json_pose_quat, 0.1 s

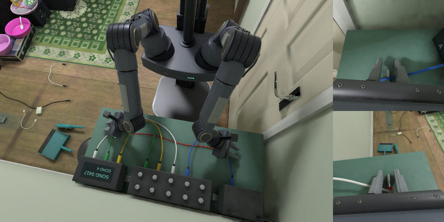R 544 -279 19, 1 -75 -66, -100 -1 0, 24. L 535 320 27, 7 75 -66, 99 -10 0, 27. Base. Camera 752 93 859, -38 -12 -92, -23 97 -4
{"right": {"position": [0.544, -0.279, 0.019], "rotation": [0.289, 0.648, -0.642, 0.291], "gripper": 0.024}, "left": {"position": [0.535, 0.320, 0.027], "rotation": [0.280, -0.675, -0.610, -0.306], "gripper": 0.027}, "base": [0.000, 0.000, 0.000]}

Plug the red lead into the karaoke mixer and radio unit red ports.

{"right": {"position": [0.545, -0.258, 0.017], "rotation": [0.288, 0.648, -0.642, 0.291]}, "left": {"position": [0.535, 0.293, 0.025], "rotation": [0.280, -0.676, -0.609, -0.306]}}
